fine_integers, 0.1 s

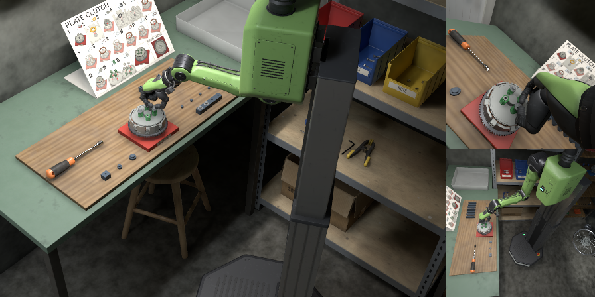R 459 -234 968, 0 0 -100, 97 -24 0, 0, tips 15 35 107, 20 55 109, 7 45 70, -10 42 62. Base. Camera -66 1304 2317, 13 -71 -69, -98 -21 4
45906,-23412,96803,24721,19376,55,0,1527,3496,10666,1968,5460,10874,659,4462,6963,-1026,4154,6234,0,0,0

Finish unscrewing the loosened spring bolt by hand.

45893,-23458,96679,24724,19355,24,0,1527,3697,10516,2218,5410,10674,652,4471,6898,-1024,4152,6199,-2,1,1
